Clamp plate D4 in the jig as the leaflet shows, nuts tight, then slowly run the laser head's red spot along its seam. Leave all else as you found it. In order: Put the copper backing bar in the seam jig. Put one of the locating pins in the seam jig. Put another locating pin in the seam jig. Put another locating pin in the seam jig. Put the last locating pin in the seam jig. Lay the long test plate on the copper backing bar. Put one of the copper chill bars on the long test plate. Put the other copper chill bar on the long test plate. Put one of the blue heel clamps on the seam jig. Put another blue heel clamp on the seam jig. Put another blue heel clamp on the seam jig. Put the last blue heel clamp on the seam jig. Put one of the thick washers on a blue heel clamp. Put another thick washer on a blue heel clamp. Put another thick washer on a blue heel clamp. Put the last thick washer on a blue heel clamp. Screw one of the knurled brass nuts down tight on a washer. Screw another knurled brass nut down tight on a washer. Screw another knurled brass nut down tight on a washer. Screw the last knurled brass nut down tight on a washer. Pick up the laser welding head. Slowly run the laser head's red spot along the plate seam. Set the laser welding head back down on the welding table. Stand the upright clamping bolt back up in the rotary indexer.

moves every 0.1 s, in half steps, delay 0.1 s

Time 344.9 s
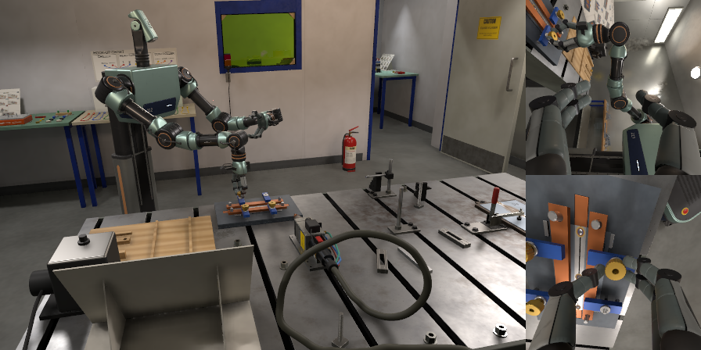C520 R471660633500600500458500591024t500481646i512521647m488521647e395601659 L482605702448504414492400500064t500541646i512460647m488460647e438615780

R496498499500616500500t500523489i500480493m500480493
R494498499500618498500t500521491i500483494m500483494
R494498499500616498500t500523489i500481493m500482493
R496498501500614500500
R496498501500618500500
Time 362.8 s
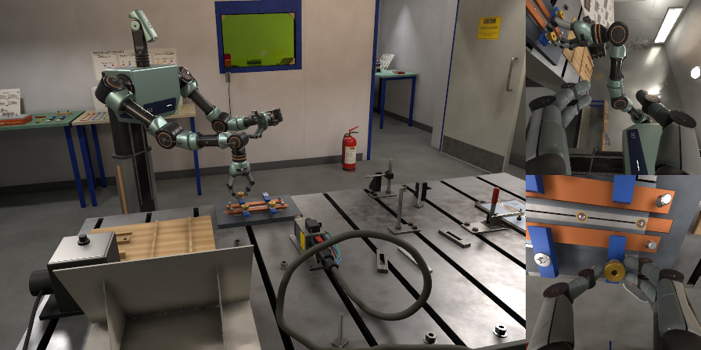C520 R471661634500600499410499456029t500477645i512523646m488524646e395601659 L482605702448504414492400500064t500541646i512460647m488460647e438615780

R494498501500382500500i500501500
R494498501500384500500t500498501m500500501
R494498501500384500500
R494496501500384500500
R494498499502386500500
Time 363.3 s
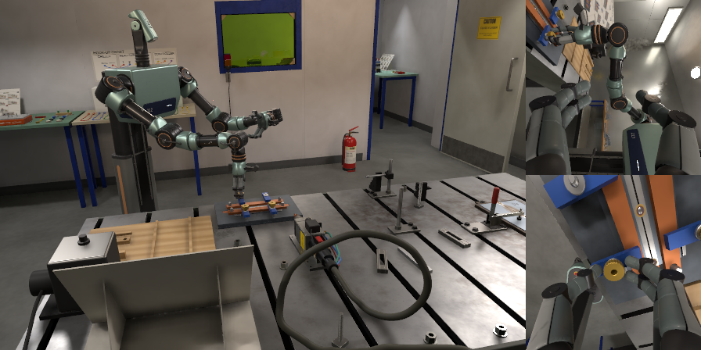C520 R471661634500600499496499400033t500475645i512524646m488524647e395602659 L482605702448504414492400500064t500541646i512460647m488460647e438615780

R496498499502384500500
R496498497500386500500
R496498499500384500500
R496498499500382500500
R496498499500386500500
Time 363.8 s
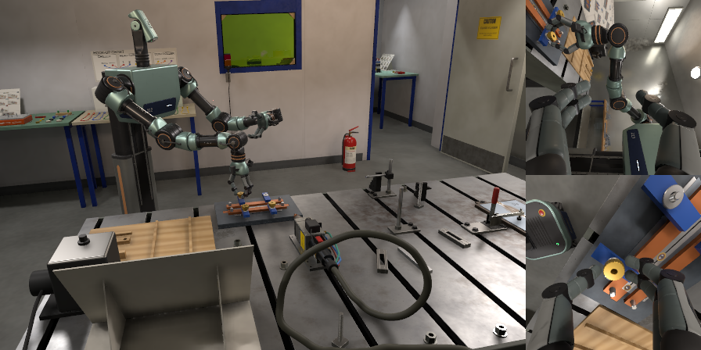C520 R470661634500600500579500439033t500474646i512524646m488524647e395602659 L482605702448504414492400500064t500541646i512460647m488460647e438615780

R496498497500386500500
R496498497500386500500
R496498497500386500500
R498498498500384500500
R498498498500384502500
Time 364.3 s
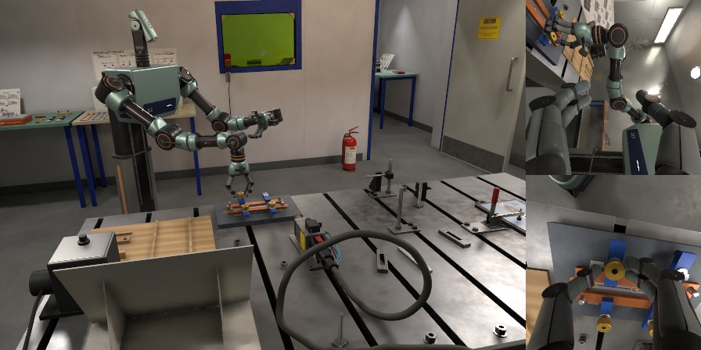C520 R470661633500600499587500549033t500474646i512524646m488524647e394603659 L482605702448504414492400500064t500541646i512460647m488460647e438615780

R498496498500386502500
R498496500500386500500
R498498500502384500500
R498498500500392500500
R500496500500430500500
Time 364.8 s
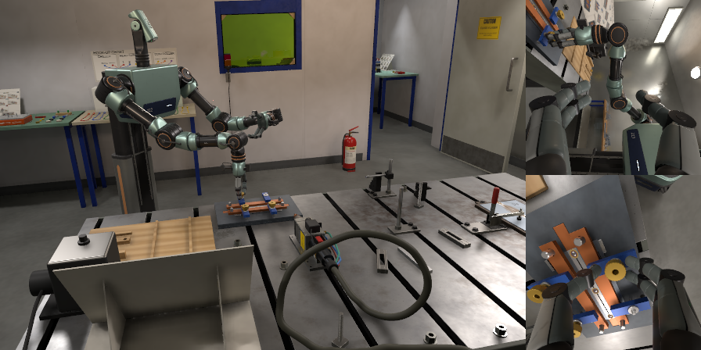C520 R471661633500600500511501599033t500474646i512524646m488524647e395602659 L482605702448504414492400500064t500541646i512460647m488460647e438615780

R498498502
R498498500500496500500
R496498499
hold
Rt500505500i500497501m500495500
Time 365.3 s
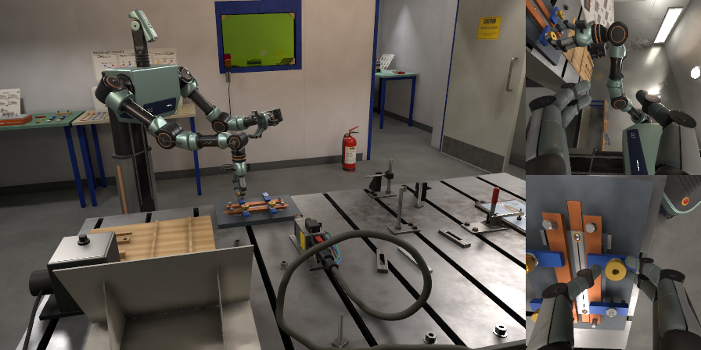C520 R471661633500600500469500595033t500474646i512524646m488524647e395601659 L482605702448504414492400500064t500541646i512460647m488460647e438615780

Ri500496501m500494500
R496496501500502498500t500505500i500495500
Rt500505500i500494500m500499500
R496498499500510500500t500505500i500494500
R496498499500550500500t500501499i500499499m500498499
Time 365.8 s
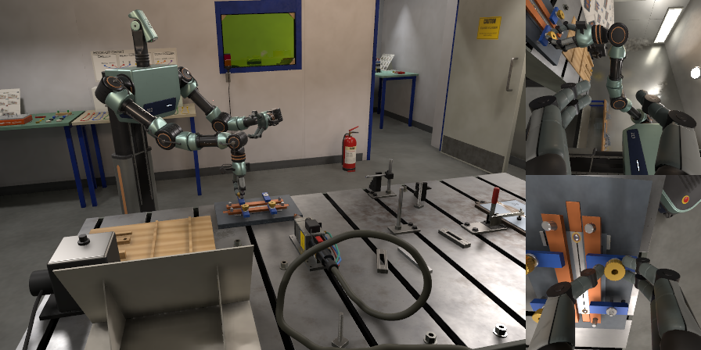C520 R471661633500600500471500596024t500479646i512520647m488521647e395602659 L482605702448504414492400500064t500541646i512460647m488460647e438615780

R496498499500590500500t500509496i500493497m500490497
R496498499500608500500t500516493i500487495m500484495
R496498499500616498500t500518493i500486495m500484495
R494496501500616498500t500519492i500485495m500483494
R494496501500614500500t500522490i500482493m500481493
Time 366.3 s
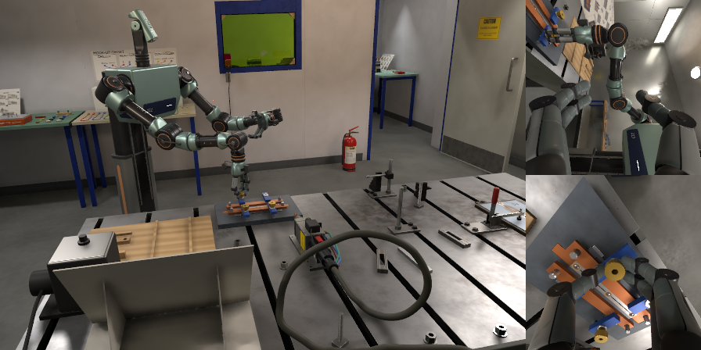C520 R471661633500600500554500584020t500481645i512519646m488519647e395602659 L482605702448504414492400500064t500541646i512460647m488460647e438615780

R496496501500614500500t500523489m500480492
R496496501500612500500
R496496501500612500500i500482493
R496496501500612500500
R498496502500614498500
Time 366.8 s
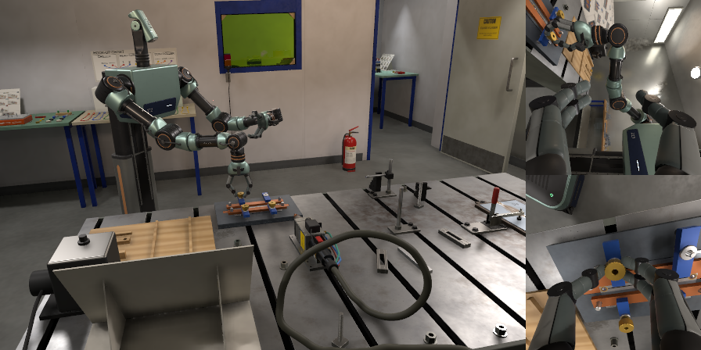C520 R470661634500600500600500496020t500482645i512518646m488519647e394603659 L482605702448504414492400500064t500541646i512460647m488460647e438615780

R498496502500616498500
R498496502500616500500
R498496502500612500500
R498496500500612500500
R498496500500614500500
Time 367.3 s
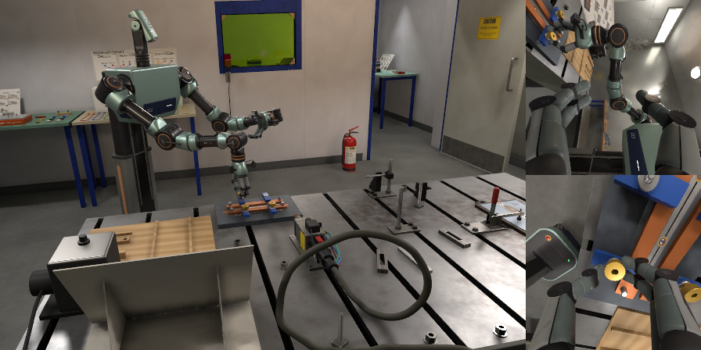C520 R471662634500600500546500411020t500482645i512518646m488519647e394603660 L482605702448504414492400500064t500541646i512460647m488460647e438615780

R498496500500614500500
R498496500500616498500
R498496498500614498500
R498496498500614500500
R498496498500602500500
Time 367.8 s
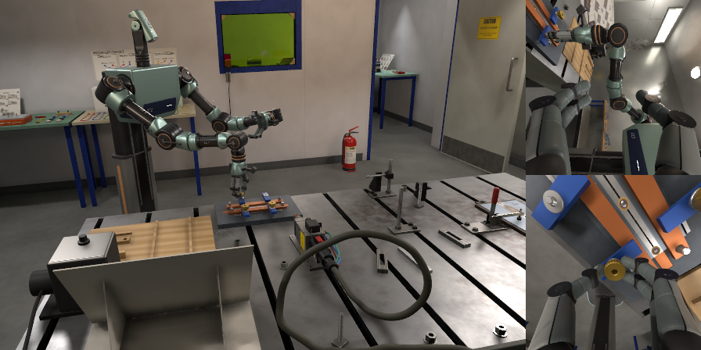C520 R471662634500600500447500415020t500481645i512518646m488519647e395602660 L482605702448504414492400500064t500541646i512460647m488460647e438615780

R496496497500566500500
hold
Ri500486494m500479491
R493496505
Rt500517493i500491496m500485494
Rt500505498i500497499m500495499
Rt500499500i500501500m500501500
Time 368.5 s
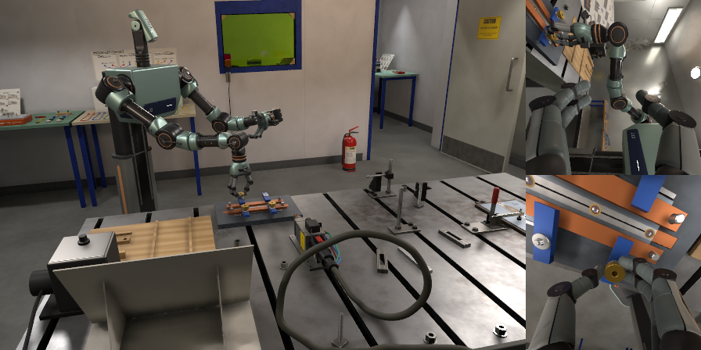C520 R472662633500600500419500442019t500482645i512515646m488520647e395602659 L482605702448504414492400500064t500541646i512460647m488460647e438615780

R493496505500498500500t500498500i500502500m500502500
R493498505500486500500t500497500i500503500m500503500
R496498503500448500500t500496500i500504500m500504500
R496498501502408500500t500496500i500506500
R496498501500388500500i500506500
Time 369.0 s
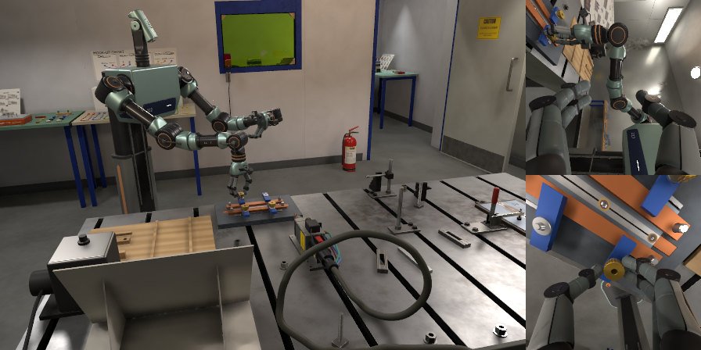C520 R471661634500600500436500423029t500476645i512521647m488524647e395602659 L482605702448504414492400500064t500541646i512460647m488460647e438615780

R496498499500394500500i500504500
R496498501500432500500i500501500
hold
hold
hold
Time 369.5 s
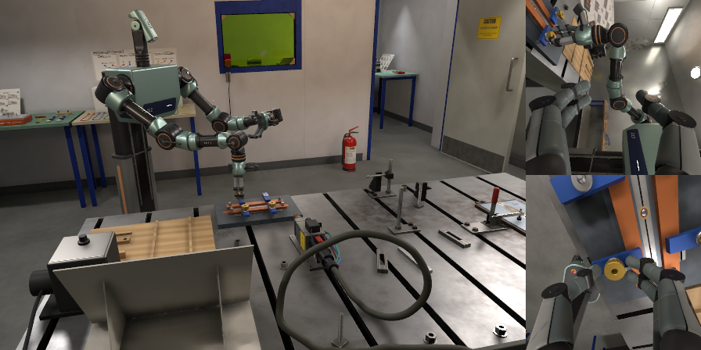C520 R471661634500600500492500400033t500474645i512525647m488525647e395602659 L482605702448504414492400500064t500541646i512460647m488460647e438615780

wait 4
Rt500505500i500495500m500494499
R496498501500502500500
Ri500495500m500494500
R498498500500502500500t500505500i500495500m500495500
Rt500505500i500501500m500501500
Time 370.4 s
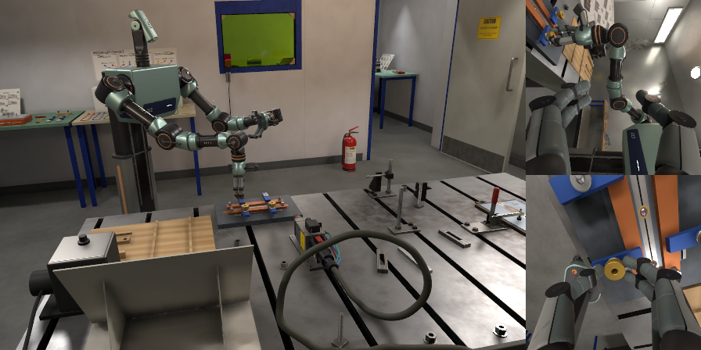C520 R471661634500600500491500400025t500479645i512521647m488521647e395602660 L482605702448504414492400500064t500541646i512460647m488460647e438615780

R498498502500506500500t500504499i500497499m500496499
R498498502500524500500t500513494i500490496m500489496
R498498500500544500500t500521490i500482493m500481493
R498498500500556498500t500522489i500481493m500480492
R498496500500560498500t500522490i500481493m500480492
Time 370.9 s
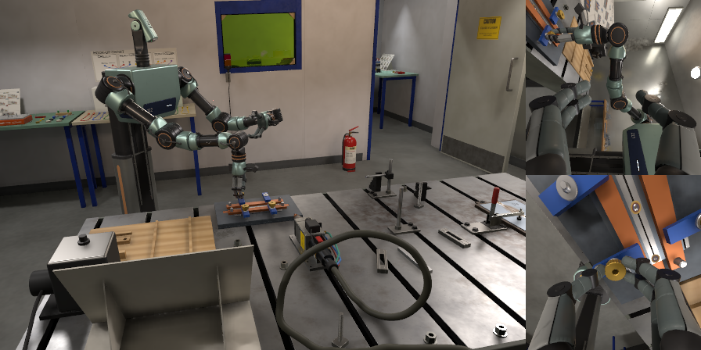C520 R471661634500600500469500405020t500482645i512519646m488519646e395602659 L482605702448504414492400500064t500541646i512460647m488460647e438615780

R496496499500562500500
R496496501500558500500i500483494
R496496501500536500500i500484494m500479492
hold
R494496503502504500500
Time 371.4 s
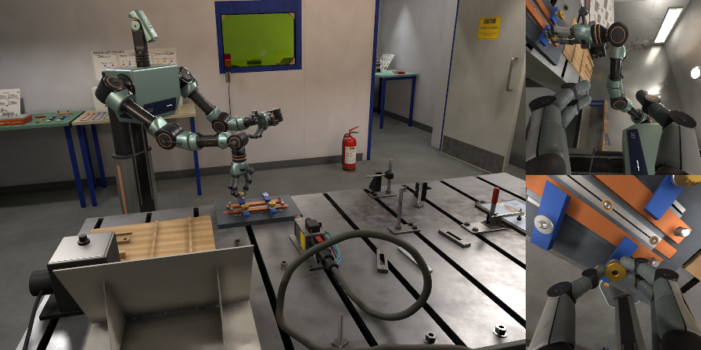C520 R472661634500600500432500427019t500482644i512517646m488520646e395602659 L482605702448504414492400500064t500541646i512460647m488460647e438615780

hold
R494496503500502500500
hold
hold
Rt500517493i500488496m500484494
Rt500506498i500496499m500494499
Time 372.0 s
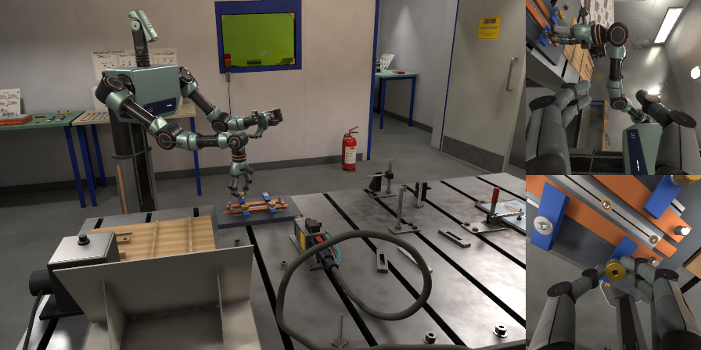C520 R471661634500600500431500428020t500482645i512517646m488520646e395602659 L482605702448504414492400500064t500541646i512460647m488460647e438615780

Rt500499500i500501500m500501500
R496490503t500498500i500502500m500502500
R496468501t500497500i500503500m500503500
R498448502t500497500i500503500m500504500
R498460502t500492500i500508500m500507500
R496484499t500492500
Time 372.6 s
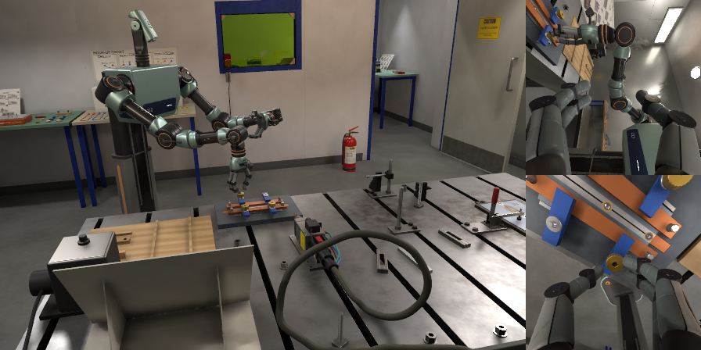C520 R471655634500600500431500428028t500477645i512522646m488523647e395602660 L482605702448504414492400500064t500541646i512460647m488460647e438615780

hold
hold
Rm500501500
hold
B497504500
B490513500
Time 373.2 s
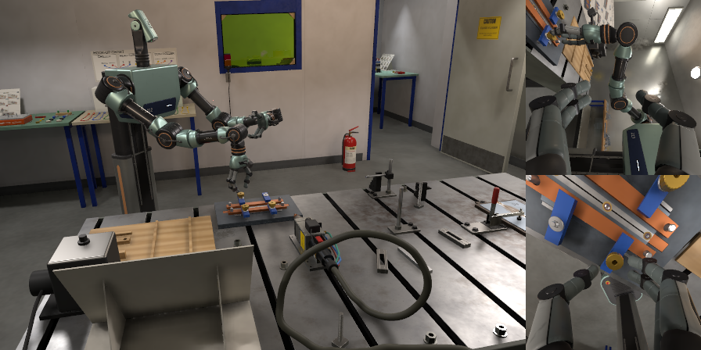C520 R471654634500600500431500428041t500470645i512528646m488528647e395601660 L482605702448504414492400500064t500541646i512460647m488460647e438615780

B482524500
B479529500
B481525500
B490514500
hold
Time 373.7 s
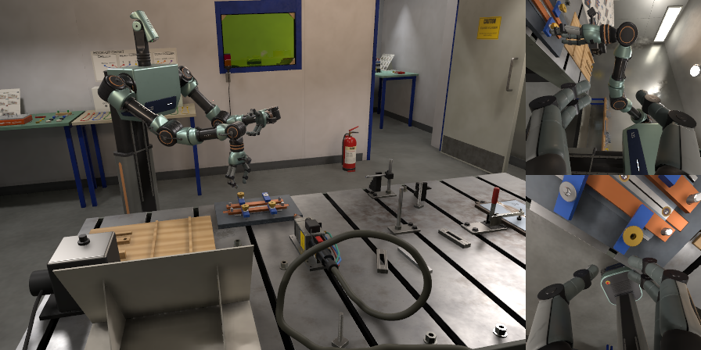C520 R469654649500600500431500428041t500470645i512529646m488529647e393602674 L479604717448504414492400501064t500541646i512460647m488460647e436615794

hold
hold
hold
hold
hold
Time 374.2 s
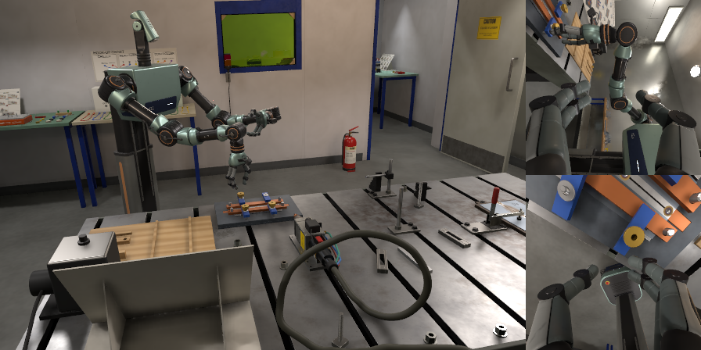C520 R469655647500600501431500428041t500470645i512529646m488529647e393601674 L480605714448504415492400500064t500541646i512460647m488460647e436615794

hold
hold
R499500494
R492498497500498500500
R461496477500484500500
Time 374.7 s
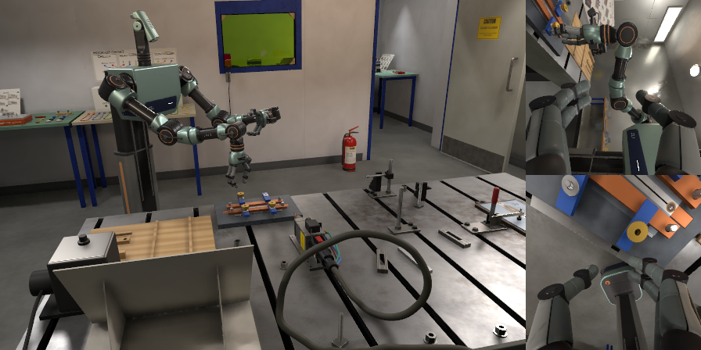C520 R469654648500600500431500428041t500470645i512529646m488529647e393601674 L480605716448504414492400500064t500541646i512460647m488460647e436615794

R424498448500466500500
R405500429500456500500
R398500420500452500500
R400500420500452500500
R399500422500452500500
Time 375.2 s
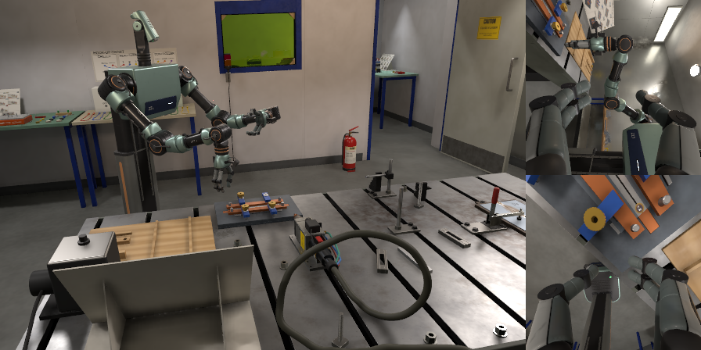C520 R451654635500600500455500411041t500470645i512529646m488529647e380613668 L480605716448504414492400500064t500541646i512460647m488460647e436615794

R397498424500452502500 L498498502
R397498424500452502500
R397500422502452500500
R399500422502454500500
R399498422500454500500
